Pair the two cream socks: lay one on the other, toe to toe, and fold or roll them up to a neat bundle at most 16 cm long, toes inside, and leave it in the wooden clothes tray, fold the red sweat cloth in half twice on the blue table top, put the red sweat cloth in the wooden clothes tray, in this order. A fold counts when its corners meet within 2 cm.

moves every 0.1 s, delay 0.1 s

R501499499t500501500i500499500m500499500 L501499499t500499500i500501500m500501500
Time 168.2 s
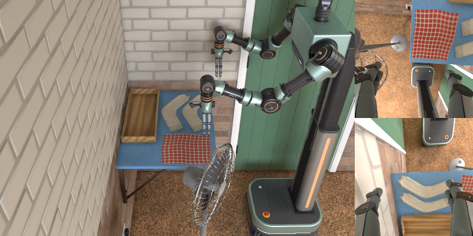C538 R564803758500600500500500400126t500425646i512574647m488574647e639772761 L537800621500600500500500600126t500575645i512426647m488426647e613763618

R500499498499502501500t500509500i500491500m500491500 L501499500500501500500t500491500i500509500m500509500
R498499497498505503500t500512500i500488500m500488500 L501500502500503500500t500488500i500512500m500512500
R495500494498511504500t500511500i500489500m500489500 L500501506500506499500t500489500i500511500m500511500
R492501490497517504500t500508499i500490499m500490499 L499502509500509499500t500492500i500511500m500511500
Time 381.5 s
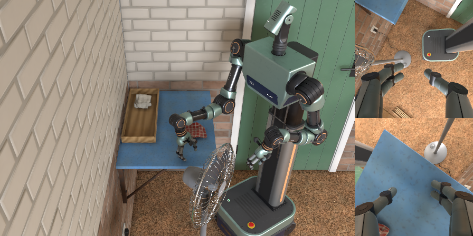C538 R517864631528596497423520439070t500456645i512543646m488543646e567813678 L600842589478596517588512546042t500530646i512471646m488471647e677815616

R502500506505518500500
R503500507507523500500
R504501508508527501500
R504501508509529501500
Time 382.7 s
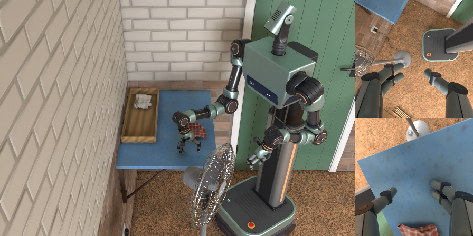C538 R520865638524597498405524520070t500456645i512543646m488543646e572815682 L600842589478596517588512546042t500530646i512471646m488471647e677815616

hold
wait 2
R500495500498500502500t500509500i500491500m500491500
R500490501496499505500t500512500i500488500m500488500
R501486505495495506500t500512500i500488500m500488500
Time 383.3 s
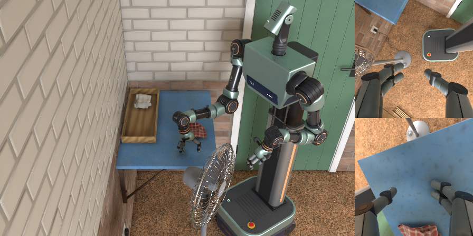C538 R520864638523597498405523520067t500457645i512542646m488541646e573815682 L600842589478596517588512546042t500530646i512471646m488471647e677815616

R502485511494490507500t500501500i500499500m500499500
R503485518493483508500t500504499i500497499m500497499
R504486524492478509500t500504500i500497500m500497500
R505489528493475508500i500495500m500495500
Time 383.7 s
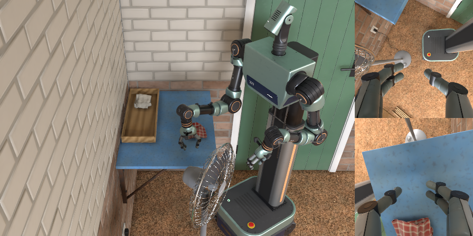C538 R520859642513599491401514504050t500466645i512533646m488533646e579818687 L600842589478596517588512546042t500530646i512471646m488471647e677815616

R505491532494473509500t500503500i500496500m500496500
R505492532495473508500t500503500i500498500m500498500
R506493533496472508500t500507498i500495499m500495499
R506494532498473508500t500502500i500499500m500499500
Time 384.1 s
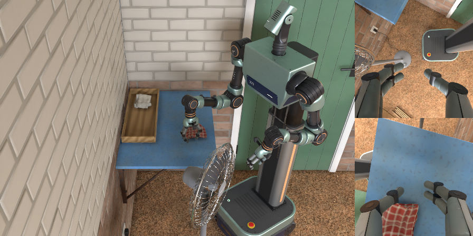C538 R522854655505599485406500465040t500471645i512528646m488528646e583820704 L600842589478596517588512546042t500530646i512471646m488471647e677815616

R506495533499472507500t500499500
R506496534501471506500t500497501
R506498534502471505500
R506499534502471504500
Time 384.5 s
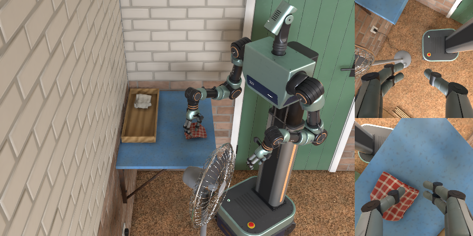C538 R524852669501599485429490430037t500473645i512527646m488527646e583818725 L600842589478596517588512546042t500530646i512471646m488471647e677815616

R506499535503471504500
R505499534503471504500
R505499532503473503500
R505499529502476503500
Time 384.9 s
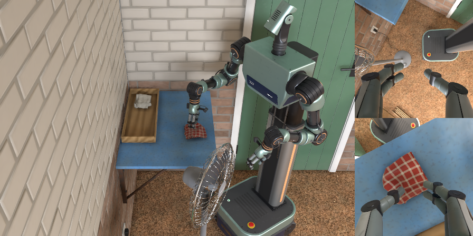C538 R526852683500599489465490407038t500472645i512527646m488527646e579807747 L600842589478596517588512546042t500530646i512471646m488471647e677815616

R504499524502480502500
R504499517502485501500
R503499510501491500500
R502499504501496500500
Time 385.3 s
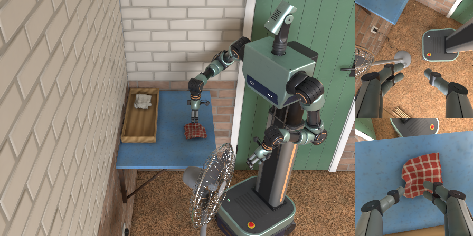C538 R527852694499600492496492400038t500472645i512527646m488527646e572792764 L600842589478596517588512546042t500530646i512471646m488471647e677815616

hold
R500499500500500500500
hold
hold
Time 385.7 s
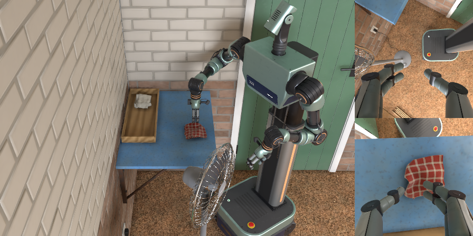C538 R528852695500600493500493400038t500472645i512527646m488527646e571790765 L600842589478596517588512546042t500530646i512471646m488471647e677815616

hold
R501504500
R501509500
R501517500
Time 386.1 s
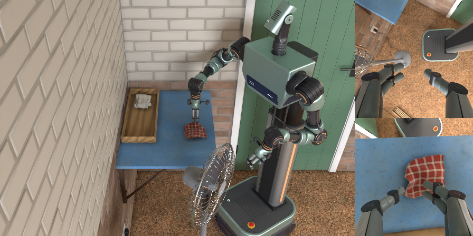C538 R528853695500600493499493400038t500472645i512527646m488527646e572790765 L600842589478596517588512546042t500530646i512471646m488471647e677815616

R501522499
R502525499
R502523500
R501516500
